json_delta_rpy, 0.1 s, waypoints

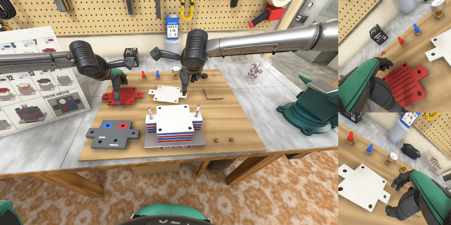R 539 -34 70, 1 0 -100, 100 -9 1, 46, tips 14 16 124, 24 77 125, 6 77 125, -10 40 66, -22 39 60. L 525 225 46, 0 -1 -100, -100 -9 0, 96, tips 15 19 120, 21 -112 121, 4 -113 121, -12 -113 118, -28 -110 98. Base. Head 3 44. Camera 116 5 392, 66 4 -75, 5 -100 0

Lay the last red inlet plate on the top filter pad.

{"right": {"position": {"x": 6.1, "y": 0.1, "z": -20.5}, "rotation": {"roll": 0.1, "pitch": -1.0, "yaw": -0.5}, "thumb": {"thumb_x": 0.1, "thumb_y": 0.6, "thumb_z": 0.0}, "index": {"index_x": 0.0, "index_y": -0.7, "index_z": 0.0}, "middle": {"middle_x": 0.0, "middle_y": -0.6, "middle_z": -0.1}, "ring": {"ring_x": 0.0, "ring_y": 0.1, "ring_z": 0.0}, "little": {"little_x": 0.7, "little_y": 0.8, "little_z": -0.5}}, "left": {"position": {"x": -0.1, "y": -0.2, "z": 0.9}, "rotation": {"roll": 0.0, "pitch": -0.2, "yaw": 0.0}, "thumb": {"thumb_x": 0.2, "thumb_y": 0.0, "thumb_z": -0.2}, "index": {"index_x": 0.1, "index_y": 0.0, "index_z": 0.0}, "middle": {"middle_x": 0.0, "middle_y": 0.1, "middle_z": 0.7}, "ring": {"ring_x": -0.1, "ring_y": -0.6, "ring_z": 0.3}, "little": {"little_x": -0.1, "little_y": 0.4, "little_z": -0.4}}, "head": {"pan": 0.0, "tilt": -0.1}}
